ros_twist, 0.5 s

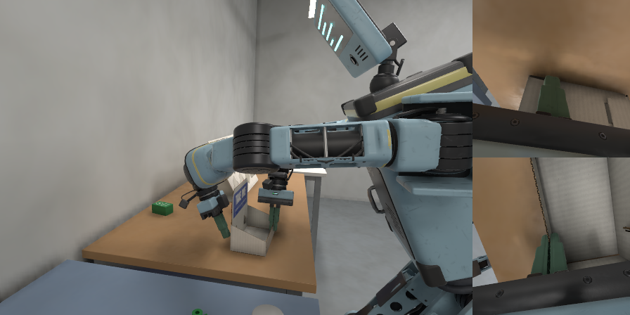R 383 -15 34, 0 30 -95, 100 -1 0, 1. L 514 82 35, -44 2 -90, -3 -100 -1, 0. Base. Camera 281 831 407, 26 -95 -17, -96 -27 2

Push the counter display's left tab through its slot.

right_twist: {linear: {x: 0.000, y: 0.000, z: 0.000}, angular: {x: 0.00, y: 0.00, z: 0.00}}
right_gripper: {position: 0.000}
left_twist: {linear: {x: -0.003, y: 0.030, z: -0.002}, angular: {x: 0.00, y: 0.00, z: 0.00}}
left_gripper: {position: 0.000}
cmd_vel: {linear: {x: 0.000, y: 0.000}, angular: {z: 0.000}}
